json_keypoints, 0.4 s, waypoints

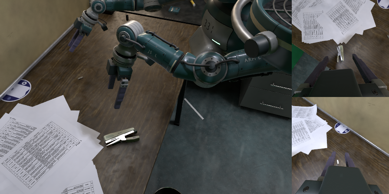R 502 -466 192, 64 -9 -76, -14 -99 0, 30. L 449 -48 261, 29 -4 -96, -12 -99 0, 80. Camera 576 462 834, -28 -60 -75, -90 43 0
{"right": {"points": [425.5, -455.6, 283.9, 505.5, -441.7, 192.1, 498.6, -491.3, 192.2]}, "left": {"points": [413.8, -43.5, 375.6, 442.8, -97.6, 261.0, 455.1, 1.6, 260.9]}}

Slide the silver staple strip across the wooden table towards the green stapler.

{"right": {"points": [425.7, -455.7, 186.5, 505.8, -441.9, 94.7, 498.9, -491.4, 94.9]}, "left": {"points": [413.9, -43.5, 277.7, 442.9, -97.6, 163.1, 455.2, 1.6, 162.9]}}
